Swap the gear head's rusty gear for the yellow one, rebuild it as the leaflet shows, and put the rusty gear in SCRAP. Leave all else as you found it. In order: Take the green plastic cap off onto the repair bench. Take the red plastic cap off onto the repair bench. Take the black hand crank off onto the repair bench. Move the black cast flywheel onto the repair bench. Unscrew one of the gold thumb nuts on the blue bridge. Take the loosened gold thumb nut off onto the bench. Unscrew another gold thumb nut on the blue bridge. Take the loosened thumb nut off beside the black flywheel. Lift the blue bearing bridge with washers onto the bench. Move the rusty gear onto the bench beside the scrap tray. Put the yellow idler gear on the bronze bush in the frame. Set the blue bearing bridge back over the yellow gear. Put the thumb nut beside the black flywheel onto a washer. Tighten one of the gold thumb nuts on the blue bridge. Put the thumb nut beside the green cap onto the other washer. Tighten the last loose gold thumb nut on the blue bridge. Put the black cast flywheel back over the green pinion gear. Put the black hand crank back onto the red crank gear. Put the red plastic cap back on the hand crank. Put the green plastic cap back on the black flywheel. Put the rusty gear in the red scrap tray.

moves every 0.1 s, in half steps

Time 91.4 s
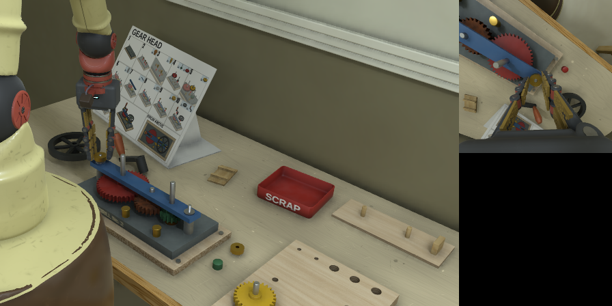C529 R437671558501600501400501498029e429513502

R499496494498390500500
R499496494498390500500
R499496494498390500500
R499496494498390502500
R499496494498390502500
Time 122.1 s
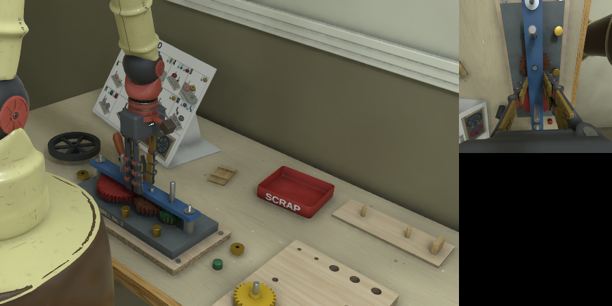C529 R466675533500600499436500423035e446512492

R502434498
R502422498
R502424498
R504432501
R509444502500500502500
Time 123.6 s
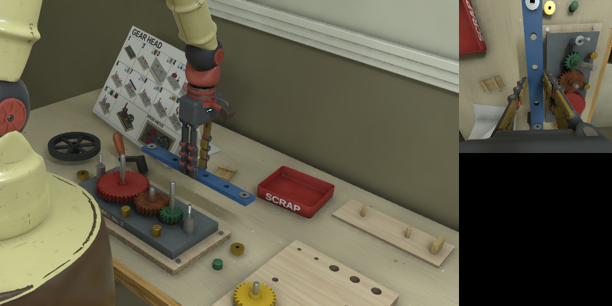C529 R497671546499600499436499423035e463518495

R559554517
R549558516
R533558509
R522552505
R509542502
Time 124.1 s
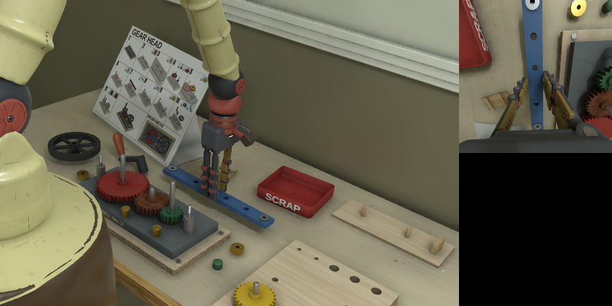C529 R509687550499600499436499423035e473533503

R502532500
R500518500
R498508498
R500498498
hold
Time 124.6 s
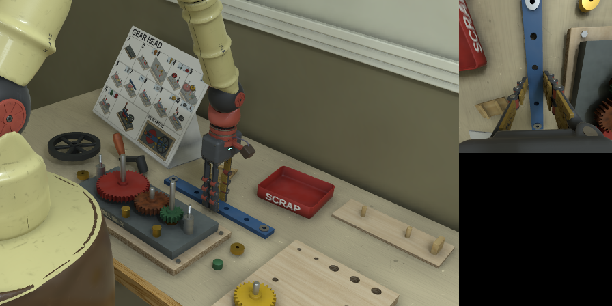C529 R510695550500600500436500423035e475538505

hold
R500500498500500500514
R500500498500500500512
R500498498
hold
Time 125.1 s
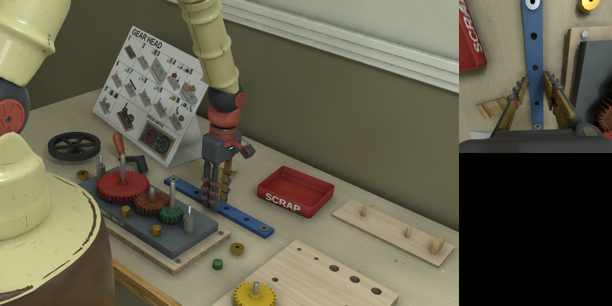C529 R510695550500600500436500423041e475539505

R499496496
R497492497
R497484497
R497472497
R492444494
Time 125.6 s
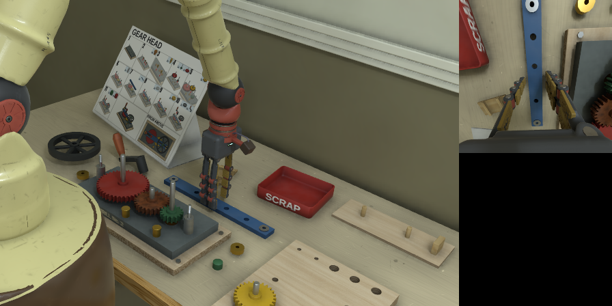C529 R510691550500600500436500423047e474536504

R483418487
R467406479
R450408470
R436416463
R429424458
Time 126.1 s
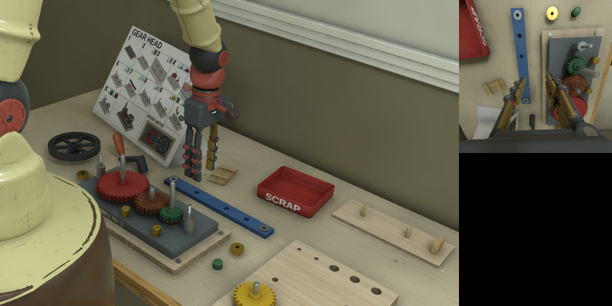C529 R497668543501600500436501423047e463516493

R424432455
R422440454
R420456452
R422478454
R438518461
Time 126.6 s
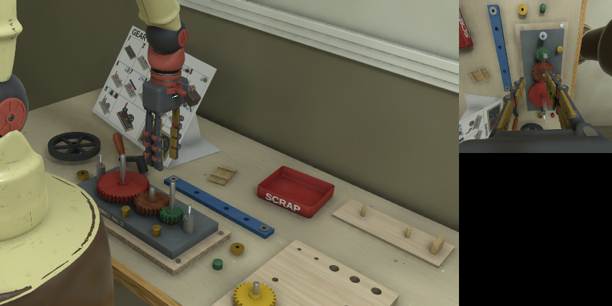C529 R476658531501600501436501423047e448502481

R459550472
R479564486
R492562494
R499550494
R499538494
